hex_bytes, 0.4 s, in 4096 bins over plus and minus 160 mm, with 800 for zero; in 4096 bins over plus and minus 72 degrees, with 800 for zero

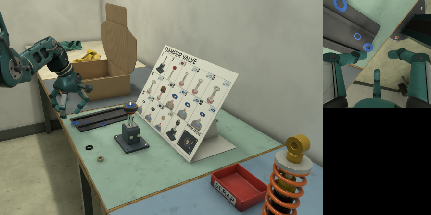R -332 447 886, -13 99 -8, -81 -15 -57, 55, tips 0 -35 142, 32 18 143, -31 18 142. Base. Camera 501, 1 42 91, 100 -3 0

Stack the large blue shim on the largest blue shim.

8156E69258D780E762BE58008298027BA7D77FF8397D77FC800800800
